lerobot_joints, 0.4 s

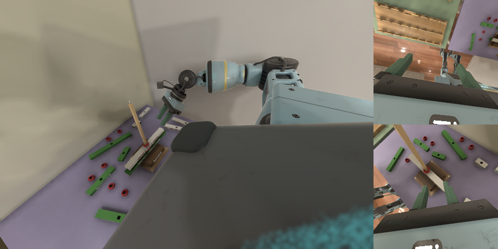R joints 117 94 -99 115 -65 50 -46, 443 -387 170, 37 55 -75, 82 -57 -1, 38. L joints 23 140 34 89 143 -108 26, 372 344 548, 0 0 -100, 0 -100 0, 110. Torso joints 403. Base. Head -63 45. Camera 152 -73 551, 32 -63 -71, -89 -46 0
{"right_j1.pos": 116.9, "right_j2.pos": 93.6, "right_j3.pos": -98.7, "right_j4.pos": 115.2, "right_j5.pos": -64.6, "right_j6.pos": 49.8, "right_j7.pos": -46.0, "right_grip.pos": 34, "left_j1.pos": 22.9, "left_j2.pos": 140.0, "left_j3.pos": 34.0, "left_j4.pos": 89.2, "left_j5.pos": 143.0, "left_j6.pos": -108.0, "left_j7.pos": 26.2, "left_grip.pos": 100, "t1.pos": 403.3, "forward.pos": 0.0, "left.pos": 0.0, "turn_left.pos": 0.0, "pan.pos": -62.7, "tilt.pos": 44.9}

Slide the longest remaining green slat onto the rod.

{"right_j1.pos": 118.6, "right_j2.pos": 68.7, "right_j3.pos": -102.6, "right_j4.pos": 94.8, "right_j5.pos": -64.2, "right_j6.pos": 53.6, "right_j7.pos": -49.6, "right_grip.pos": 34, "left_j1.pos": 22.9, "left_j2.pos": 140.0, "left_j3.pos": 34.0, "left_j4.pos": 89.1, "left_j5.pos": 143.0, "left_j6.pos": -108.1, "left_j7.pos": 26.2, "left_grip.pos": 100, "t1.pos": 402.8, "forward.pos": -0.1, "left.pos": 0.0, "turn_left.pos": 0.0, "pan.pos": -62.7, "tilt.pos": 44.9}
